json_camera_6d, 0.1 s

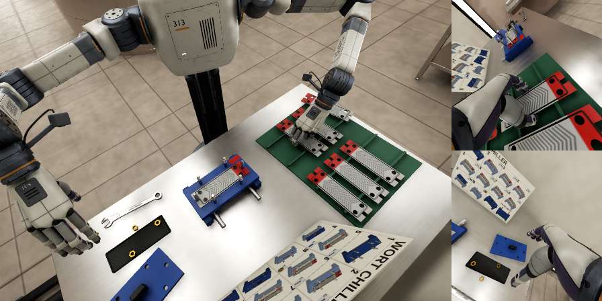R -296 140 495, 11 57 81, 59 62 -51, 96, tips 15 -12 123, 21 106 124, 4 106 125, -13 107 122, -28 104 102. L 282 -54 882, 10 57 81, 78 -56 29, 54, tips 15 -13 125, 24 -82 125, 6 -82 125, -10 -40 63, -21 -40 57. Base. Camera 745, -10 -57 -82
{"right": {"position": [-0.296, 0.140, 0.495], "rotation": [0.798, -0.537, 0.274, 0.594, 0.620, -0.512], "gripper": 0.096, "thumb": [0.015, -0.012, 0.123], "index": [0.021, 0.106, 0.124], "middle": [0.004, 0.106, 0.125], "ring": [-0.013, 0.107, 0.122], "little": [-0.028, 0.104, 0.102]}, "left": {"position": [0.282, -0.054, 0.882], "rotation": [-0.622, -0.600, 0.503, 0.776, -0.559, 0.294], "gripper": 0.054, "thumb": [0.015, -0.013, 0.125], "index": [0.024, -0.082, 0.125], "middle": [0.006, -0.082, 0.125], "ring": [-0.010, -0.040, 0.063], "little": [-0.021, -0.040, 0.057]}, "base": [0.000, 0.000, 0.000]}

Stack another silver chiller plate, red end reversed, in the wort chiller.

{"right": {"position": [-0.295, 0.140, 0.495], "rotation": [0.798, -0.537, 0.274, 0.594, 0.620, -0.513], "gripper": 0.096, "thumb": [0.015, -0.012, 0.123], "index": [0.021, 0.106, 0.124], "middle": [0.004, 0.106, 0.125], "ring": [-0.013, 0.107, 0.122], "little": [-0.028, 0.104, 0.102]}, "left": {"position": [0.273, -0.069, 0.855], "rotation": [-0.642, -0.585, 0.495, 0.759, -0.574, 0.307], "gripper": 0.040, "thumb": [0.016, -0.022, 0.123], "index": [0.023, -0.077, 0.124], "middle": [0.006, -0.077, 0.124], "ring": [-0.010, -0.040, 0.061], "little": [-0.020, -0.039, 0.056]}, "base": [0.000, 0.000, 0.000]}
